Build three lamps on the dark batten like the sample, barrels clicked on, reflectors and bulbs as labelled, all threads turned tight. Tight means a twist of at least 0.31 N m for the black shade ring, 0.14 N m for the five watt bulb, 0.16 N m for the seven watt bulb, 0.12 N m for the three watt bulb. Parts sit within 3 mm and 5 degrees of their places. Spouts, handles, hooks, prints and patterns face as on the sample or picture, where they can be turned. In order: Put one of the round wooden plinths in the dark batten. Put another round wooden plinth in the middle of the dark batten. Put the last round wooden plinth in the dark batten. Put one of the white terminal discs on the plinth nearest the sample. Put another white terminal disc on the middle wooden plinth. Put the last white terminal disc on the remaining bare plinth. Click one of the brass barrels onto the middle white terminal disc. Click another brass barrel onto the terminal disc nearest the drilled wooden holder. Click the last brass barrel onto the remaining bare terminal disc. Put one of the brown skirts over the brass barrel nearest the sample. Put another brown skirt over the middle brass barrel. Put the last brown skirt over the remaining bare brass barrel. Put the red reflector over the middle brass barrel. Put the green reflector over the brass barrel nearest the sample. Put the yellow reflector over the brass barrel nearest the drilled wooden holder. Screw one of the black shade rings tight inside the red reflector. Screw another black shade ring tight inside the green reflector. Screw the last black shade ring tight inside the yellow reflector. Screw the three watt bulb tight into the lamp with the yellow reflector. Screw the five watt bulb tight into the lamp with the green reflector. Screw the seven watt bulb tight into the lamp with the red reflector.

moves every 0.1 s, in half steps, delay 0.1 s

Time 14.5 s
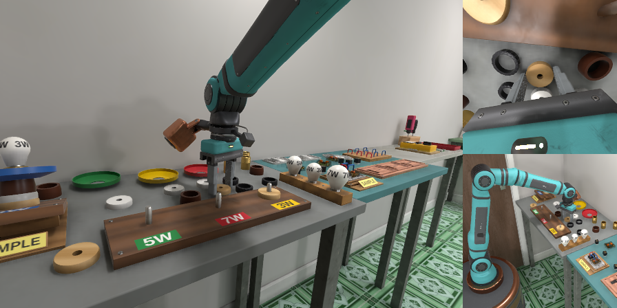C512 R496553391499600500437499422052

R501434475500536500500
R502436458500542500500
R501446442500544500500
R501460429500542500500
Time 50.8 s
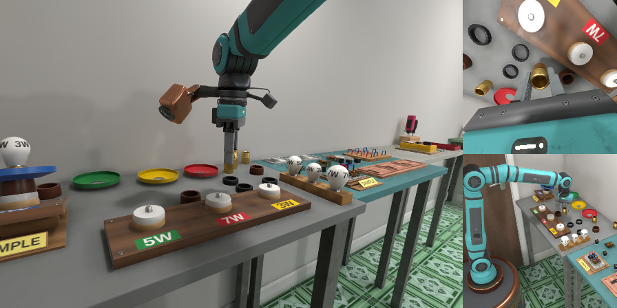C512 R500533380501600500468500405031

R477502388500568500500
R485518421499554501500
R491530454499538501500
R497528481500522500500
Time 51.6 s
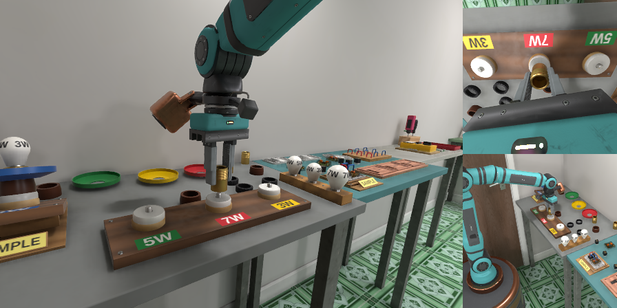C512 R496538361501600500429500429031

hold
hold
R501498499
R503498500
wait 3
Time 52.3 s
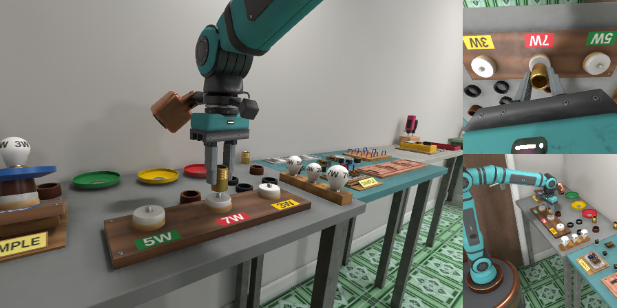C512 R496538361501600500429500429031

R501506499501500501500
R501514499
R501520499
R499518499
R500518497
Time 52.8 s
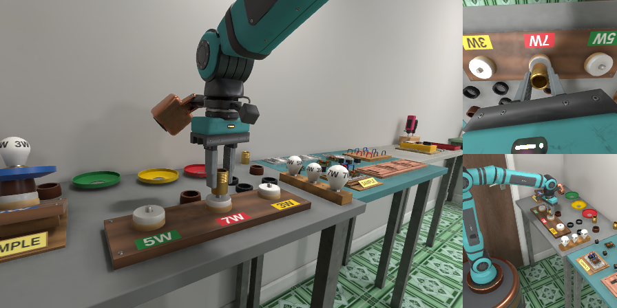C512 R496540361500600500429500429031

R501520499
R501520499
R501524499
R501532499500500500500
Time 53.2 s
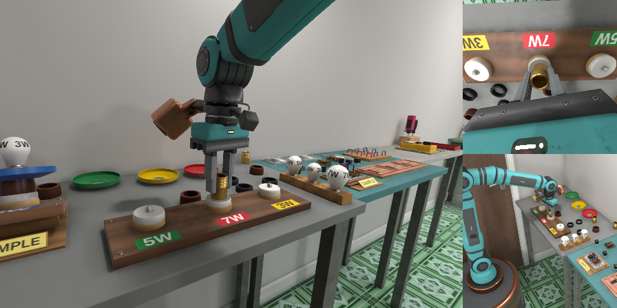C512 R496542361500600500429500429031

R501536499
R501538499
hold
hold
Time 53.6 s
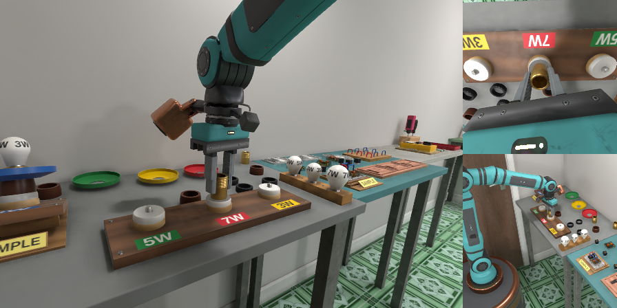C512 R496542361499600501430500429032

hold
R501524499
R501514499
R501504499
R501496499
R501494499
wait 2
R501494499499502499518
hold
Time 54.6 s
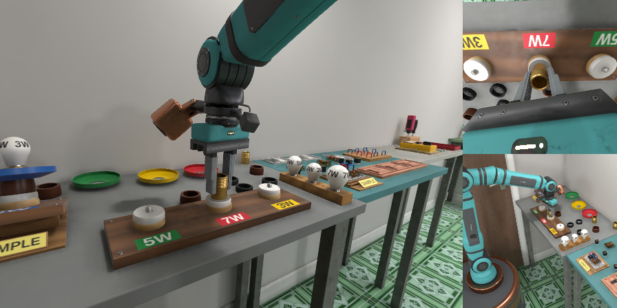C512 R496542361499600501430500429031

hold
hold
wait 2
R501494499
R501480499
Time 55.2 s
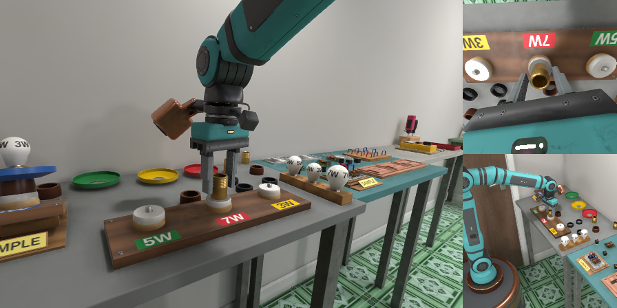C512 R496542361500600500429500429049

R501460499500504500500
R500430503500522500500
R501408513500544500500
R504412540500566500500
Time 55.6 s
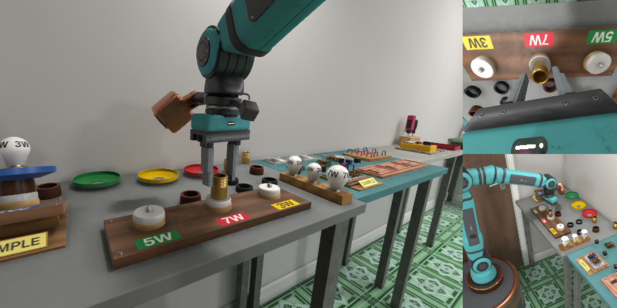C512 R496536361500600500427500432049

R505436568500582500500
R508472598499596499500
R509496614500604497500
R510512621500608497500
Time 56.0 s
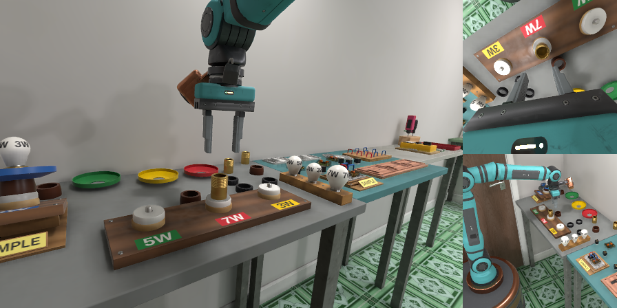C512 R497524374500600499402500480049

R511516622501608499500
R511516622501608499500
R509516624501606499500
R509516624501598499500
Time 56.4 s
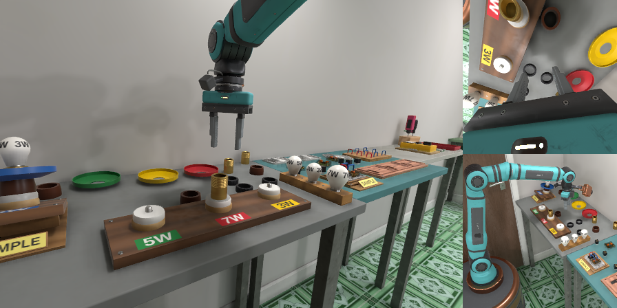C512 R499527396500600499410501544049

R508518625501584499500
R509516626501554499500
R509518626
R510522618
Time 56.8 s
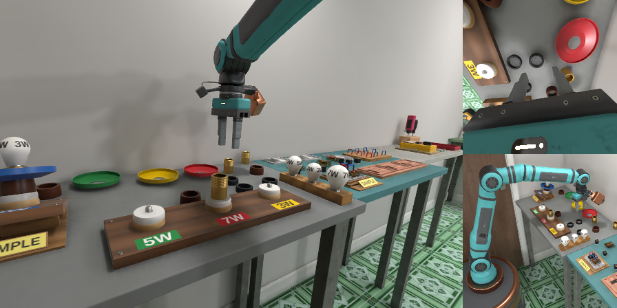C512 R500530418500600499440501580049

R508528604
R506536573
R504540540
R501530513
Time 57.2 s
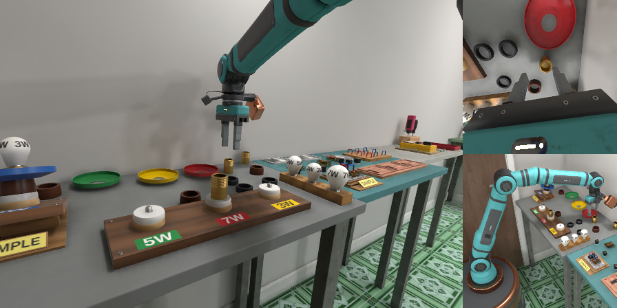C512 R501536435501600499440501580049

hold
hold
hold
hold
hold
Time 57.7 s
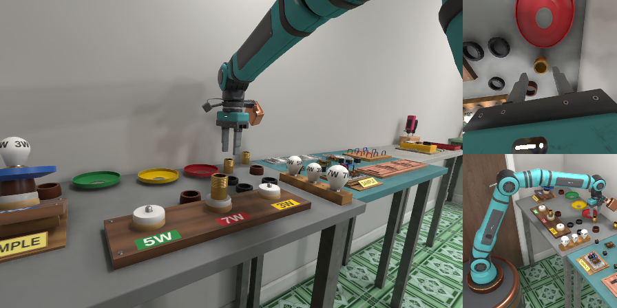C512 R501539436501600499440501580049

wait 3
R494514497
R493532498500498500500
R493550498
R496556498
R499546496501500501500
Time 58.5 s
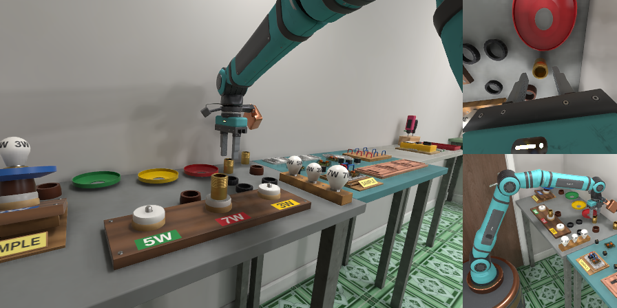C512 R500545436501600499439501579049

R500534497
R500516497
hold
hold
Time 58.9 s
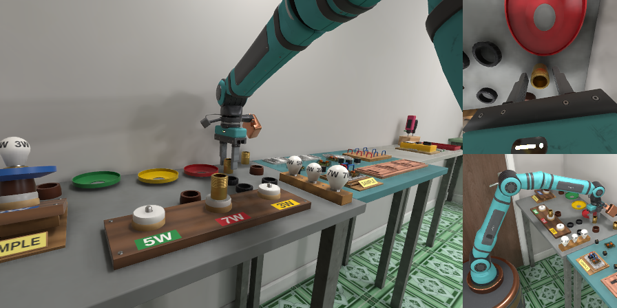C512 R500551436500600500439500579049

R500496500500500500460
R500496500500500500460
R500498500500500500460
R500498497
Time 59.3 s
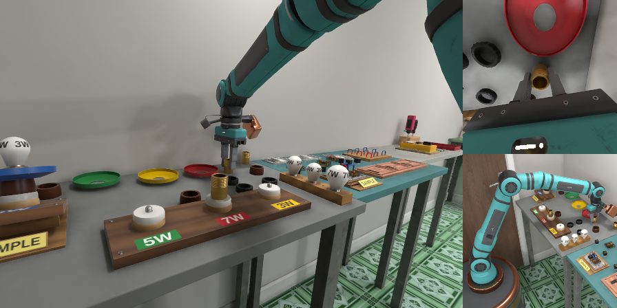C512 R500551436500600499439501579032

hold
R500496497
R500490497
R500476497
R502458493
R508436476
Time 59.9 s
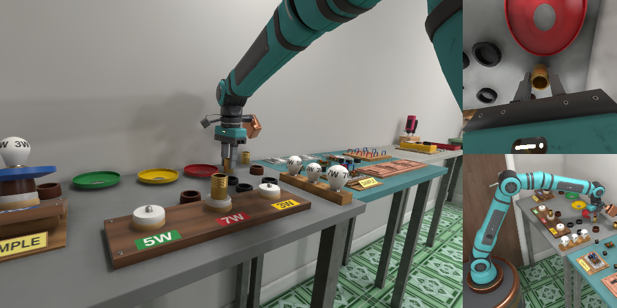C512 R500549436500600499439501579032

R518424454
R532430422
R543452399
R551472384
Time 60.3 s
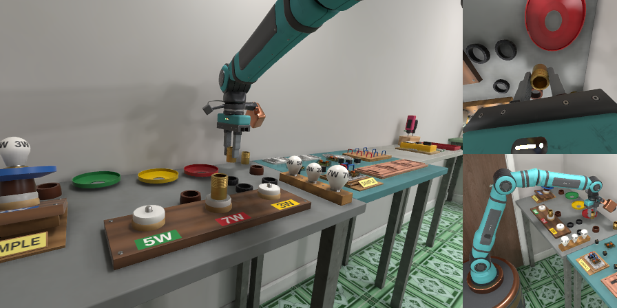C512 R504538427500600500439500580032

R551480378
R551482378
R551482378
R551484378
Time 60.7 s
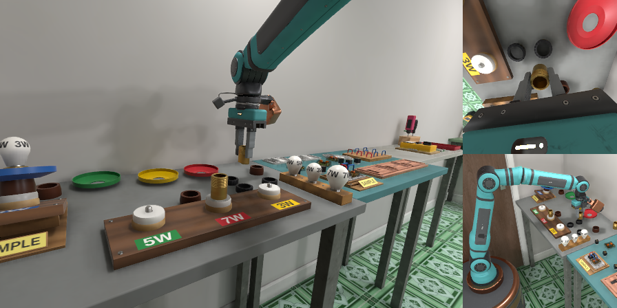C512 R513535407500600500439500580032

R550484379
R546490390
R541500406
R529518433
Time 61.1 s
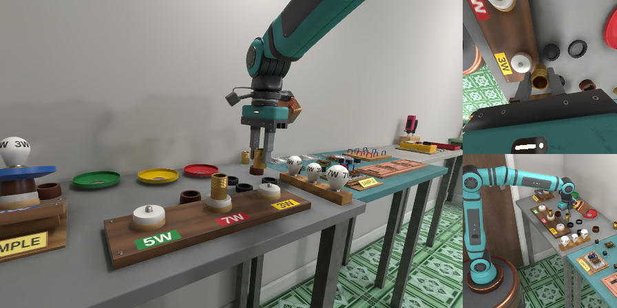C512 R522533386500600500439500580032

R516530461
R506526483
hold
R500500497
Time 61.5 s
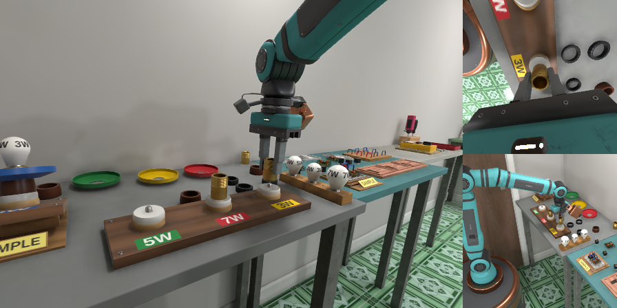C512 R524538380500600499439501579032

hold
hold
R500504500
R500512500
R500518500503500500500
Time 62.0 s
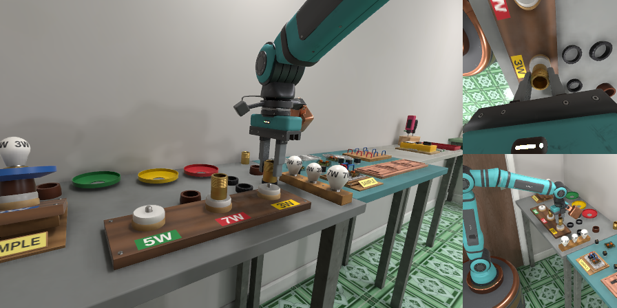C512 R524538380500600499439501579032

R500518500
R500518497
R500520500
R500520500
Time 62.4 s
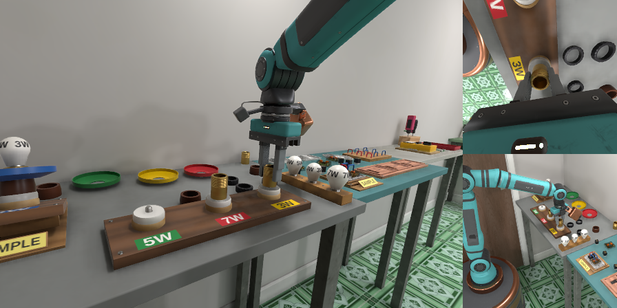C512 R524542380500600500439500580032

R500524500
R500530500
R500536500
hold
hold
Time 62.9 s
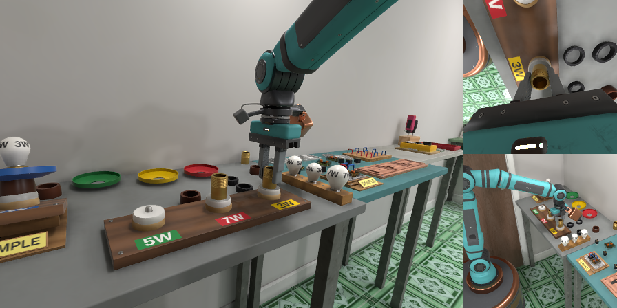C512 R524542380500600501440500580032

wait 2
R500524500
R500514500
R500504500
R500496500
R500494500
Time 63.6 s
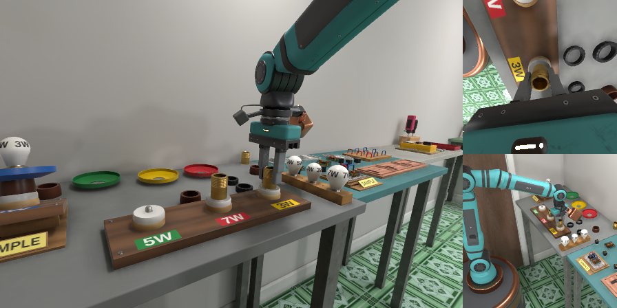C512 R524542380501600501440500580032

hold
hold
R500496497500500500500
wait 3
R501496499500500500517
hold
hold
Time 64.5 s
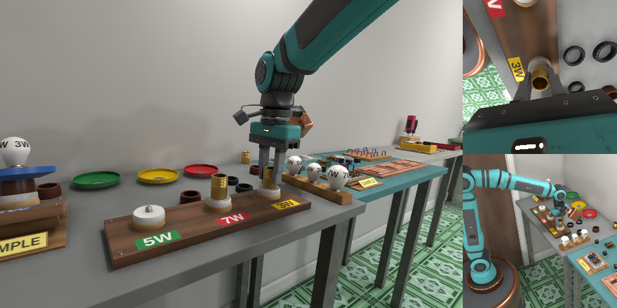C512 R525542380501600501440500580048

R500498497
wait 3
R500484500
R499464501499500501500
R498432504497508503500
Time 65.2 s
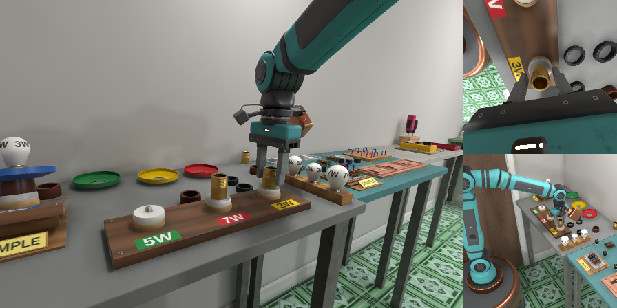C512 R525541380501600501440500580049

R498410507494520505500
R496408531494536508500
R493428558492546512500
R488462591492554515500
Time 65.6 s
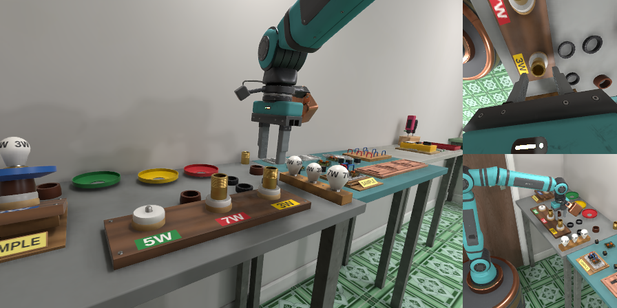C512 R524527383497600498451500587049

R486490613493560519500
R484506625496564520500
R485512630498566521500
R485512630499566520500
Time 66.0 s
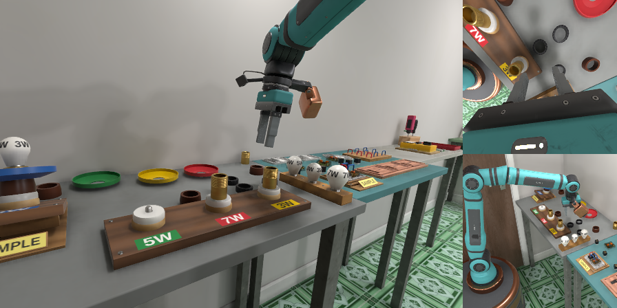C512 R522525403485599497486500599049

R486512631500566521500
R485512632503564519500
R486512634506564519500
R486512634509566519500
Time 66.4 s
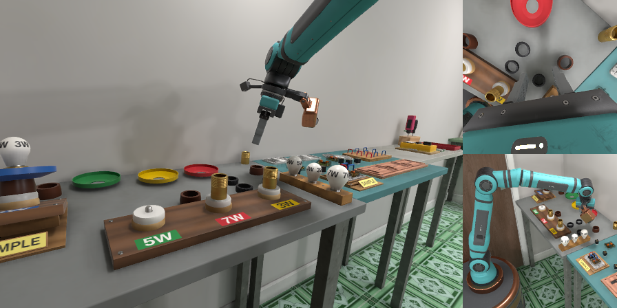C512 R519527426473596506526501597049

R486512634512566519500
R488510635513566518500
R488510635515564516500
R491514627513562515500
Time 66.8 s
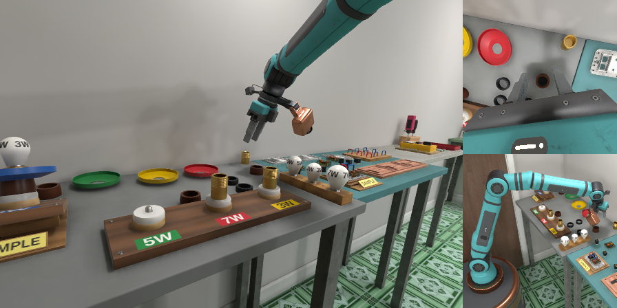C512 R517530450469592523561501579049

R492520613514558512500
R496528582512546508500
R498536548511532506500
R498530518508518503500
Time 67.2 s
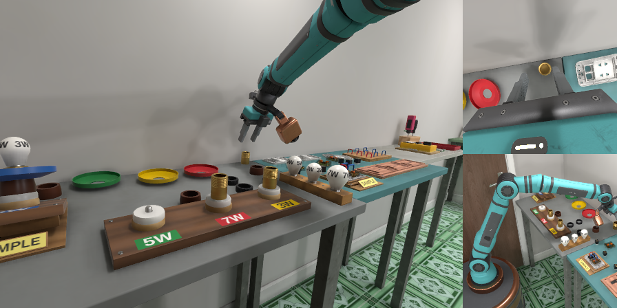C512 R516534469473588539584501555049

hold
hold
hold
R500514497
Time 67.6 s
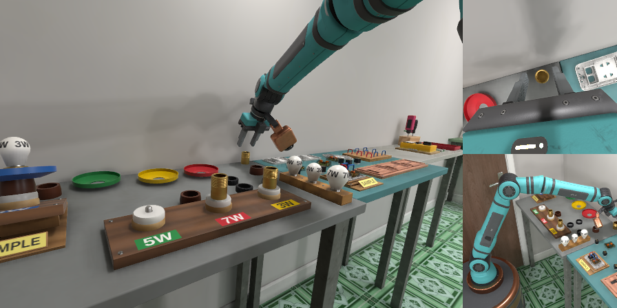C512 R516538471474587543587501550049

R500532497
R500552497500502497500
R500556497
R499550496
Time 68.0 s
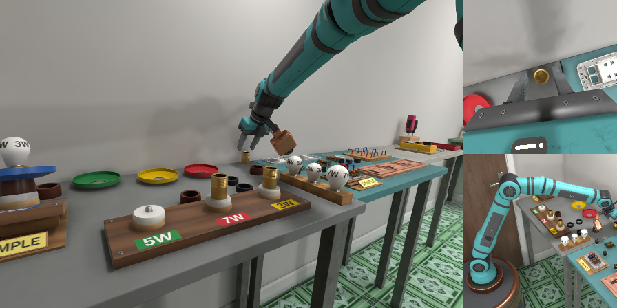C512 R516544471475587543587500550049

R500536497
R500518497
hold
R500498497
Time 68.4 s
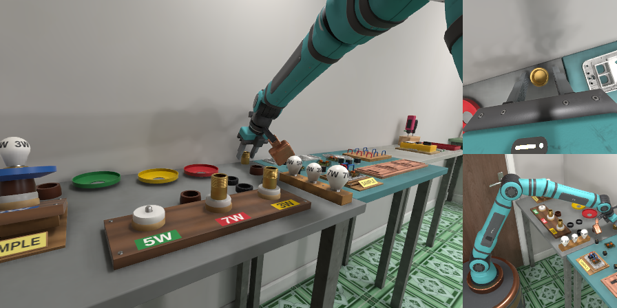C512 R516550471476587543587500549049

R500496497500500500460
R499496499500500500460
R499496499500500500460
R499496499500500500490
